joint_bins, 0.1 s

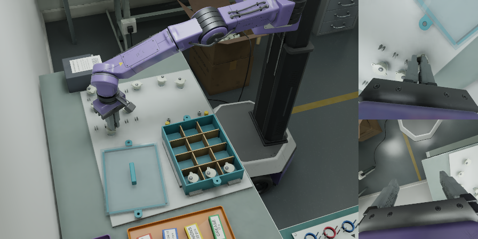R joints 156 28 54 127 -17 -79 90, 330 -75 274, 0 0 -100, 0 100 0, 94. L joints 97 17 19 32 0 -80 -41, 666 365 49, 0 0 -100, 85 53 0, 9. Torso joints 720. Base. Camera 646 1285 1036, -15 -67 -73, -98 20 1

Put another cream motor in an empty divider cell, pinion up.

128 128 128 128 128 128 128 255 131 128 127 131 129 127 135 0 128 128 128 128
